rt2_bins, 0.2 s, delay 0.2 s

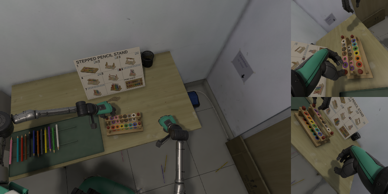R 607 -219 899, 10 -7 -99, 62 78 1, 24, tips 15 27 124, 21 66 125, 4 66 126, -13 67 122, -28 69 110. L 558 112 878, 0 0 -100, -76 65 0, 21, tips 15 -29 124, 24 -65 125, 6 -65 126, -10 -39 64, -21 -39 59. Base. Camera 271 -228 1937, 41 16 -90, 37 -93 1

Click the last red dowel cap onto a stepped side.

0 128 128 128 128 128 128 191 128 128 128 128 128 128 128 128 128 128 128 128 128 128 128 127 128 121 128 128 128 200 128 128 128 128 128 128 128 128 128 128 128 128 128 128 128 128 128 128
